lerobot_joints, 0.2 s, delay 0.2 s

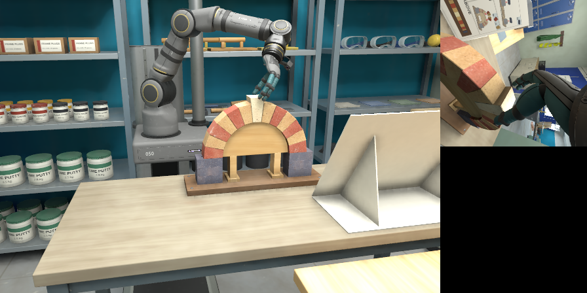R joints -56 21 3 82 -48 86 56, 390 283 272, -1 -54 -84, 100 -1 -1, 72, tips 13 -3 105, 17 82 105, 3 81 106. Torso joints 583. Base. Camera 1329 -2 423, -94 17 -30, 18 98 -1
{"j1.pos": -56.2, "j2.pos": 21.4, "j3.pos": 3.2, "j4.pos": 81.6, "j5.pos": -48.3, "j6.pos": 85.6, "j7.pos": 55.8, "grip.pos": 90, "thumb_x.pos": 12.9, "thumb_y.pos": -3.5, "thumb_z.pos": 104.5, "index_x.pos": 17.3, "index_y.pos": 81.7, "index_z.pos": 105.4, "middle_x.pos": 3.0, "middle_y.pos": 81.3, "middle_z.pos": 105.6, "t1.pos": 582.7, "forward.pos": 0.0, "left.pos": 0.0, "turn_left.pos": 0.0}

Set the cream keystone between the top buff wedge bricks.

{"j1.pos": -58.4, "j2.pos": 14.6, "j3.pos": 5.4, "j4.pos": 75.7, "j5.pos": -44.3, "j6.pos": 92.3, "j7.pos": 54.3, "grip.pos": 99, "thumb_x.pos": 12.9, "thumb_y.pos": -8.0, "thumb_z.pos": 103.7, "index_x.pos": 17.3, "index_y.pos": 85.7, "index_z.pos": 105.4, "middle_x.pos": 3.0, "middle_y.pos": 85.3, "middle_z.pos": 105.6, "t1.pos": 582.7, "forward.pos": 0.0, "left.pos": -0.2, "turn_left.pos": 0.0}
